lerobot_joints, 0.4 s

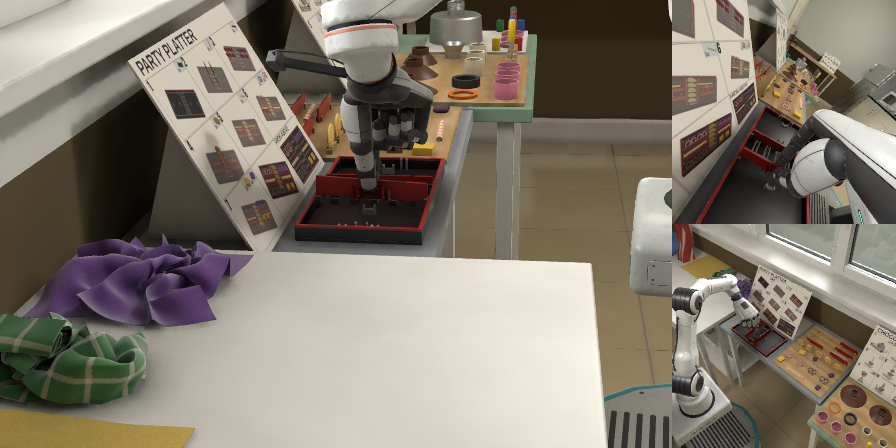R joints -36 25 95 -68 106 104, 543 172 784, 4 -10 -99, -1 -100 10, 0, tips 22 55 176, 24 75 178, 9 64 89, -15 61 79, -31 59 72. Torso joints 307. Base. Camera 168 1582 1266, 27 -89 -35, -96 -28 -4
{"j1.pos": -36.1, "j2.pos": 24.7, "j3.pos": 95.5, "j4.pos": -67.9, "j5.pos": 105.7, "j6.pos": 104.2, "grip.pos": 0, "thumb_x.pos": 21.8, "thumb_y.pos": 55.0, "thumb_z.pos": 176.1, "index_x.pos": 23.7, "index_y.pos": 74.9, "index_z.pos": 178.0, "middle_x.pos": 8.9, "middle_y.pos": 63.6, "middle_z.pos": 89.3, "ring_x.pos": -14.5, "ring_y.pos": 60.9, "ring_z.pos": 79.2, "little_x.pos": -31.3, "little_y.pos": 59.4, "little_z.pos": 72.2, "t1.pos": 307.2, "forward.pos": 0.0, "left.pos": 0.0, "turn_left.pos": 0.0}

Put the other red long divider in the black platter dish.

{"j1.pos": -35.9, "j2.pos": 25.6, "j3.pos": 94.6, "j4.pos": -67.8, "j5.pos": 106.5, "j6.pos": 102.6, "grip.pos": 0, "thumb_x.pos": 24.3, "thumb_y.pos": 66.0, "thumb_z.pos": 172.8, "index_x.pos": 25.4, "index_y.pos": 64.1, "index_z.pos": 174.1, "middle_x.pos": 8.9, "middle_y.pos": 63.6, "middle_z.pos": 89.0, "ring_x.pos": -14.8, "ring_y.pos": 61.3, "ring_z.pos": 78.6, "little_x.pos": -30.7, "little_y.pos": 59.3, "little_z.pos": 72.3, "t1.pos": 307.2, "forward.pos": -0.1, "left.pos": 0.0, "turn_left.pos": 0.0}
